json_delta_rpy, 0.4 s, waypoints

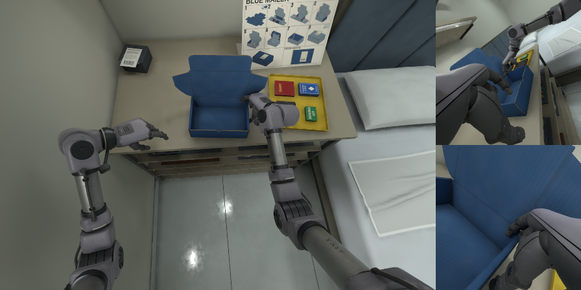R 633 -202 858, 18 24 -95, 96 16 22, 54, tips 15 0 124, 25 93 126, 5 44 74, -11 40 66, -27 37 59. L 491 165 974, 11 -32 -94, -32 89 -34, 40, tips 15 -9 124, 24 -84 126, 5 -43 74, -11 -40 66, -27 -38 59. Base. Head -9 69. Camera 215 -8 1576, 36 -5 -93, -15 -99 0

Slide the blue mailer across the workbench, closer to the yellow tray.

{"right": {"position": {"x": 0.6, "y": 0.2, "z": 0.2}, "grip": 0.55, "thumb": {"thumb_x": 0.3, "thumb_y": 0.8, "thumb_z": 0.1}, "index": {"index_x": -0.2, "index_y": 0.3, "index_z": 0.0}, "middle": {"middle_x": 0.0, "middle_y": 0.3, "middle_z": -0.2}, "ring": {"ring_x": -0.1, "ring_y": 0.0, "ring_z": 0.1}, "little": {"little_x": -0.1, "little_y": 0.0, "little_z": 0.1}}, "left": {"position": {"x": 0.6, "y": 0.1, "z": 0.2}, "thumb": {"thumb_x": 0.2, "thumb_y": 0.2, "thumb_z": -0.1}, "index": {"index_x": 0.1, "index_y": -0.2, "index_z": 0.0}, "middle": {"middle_x": 0.0, "middle_y": -0.2, "middle_z": -0.3}, "ring": {"ring_x": -0.2, "ring_y": 0.3, "ring_z": -0.5}, "little": {"little_x": -0.1, "little_y": 0.0, "little_z": 0.1}}, "base": {"forward": 8.4, "left": -16.6, "turn_left": 1.4}, "head": {"pan": 0.1, "tilt": 0.0}}
